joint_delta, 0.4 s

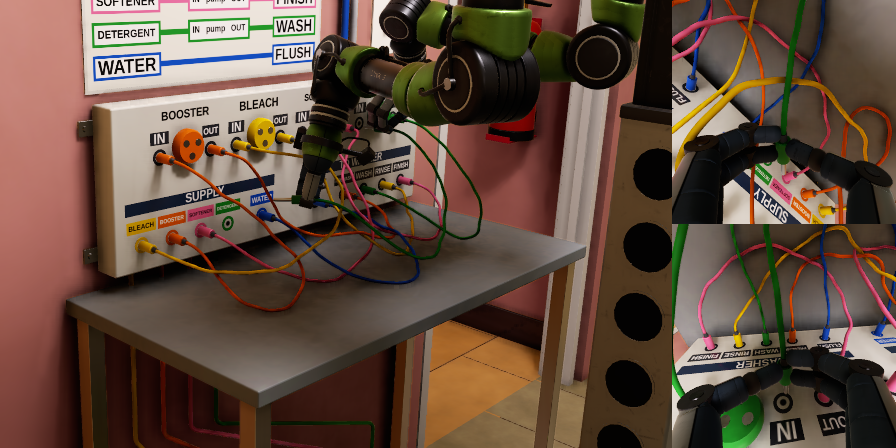R joints -16 1 102 -37 -96 -78, 520 -155 206, 26 12 -96, -8 99 10, 4, tips 0 -10 126, 12 10 130, -12 13 132. L joints -18 -7 101 -21 -103 -32, 446 140 134, 39 -13 -91, -55 76 -35, 4, tips 0 10 126, 12 -11 130, -12 -12 131. Torso joints 816. Base. Camera -532 1187 530, 63 -72 -29, -75 -66 4

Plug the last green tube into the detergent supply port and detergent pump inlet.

R500500500500500500496t500513492i500488493m500484490 L507512475420567315496t500487492i500512493m500515491 B500500500
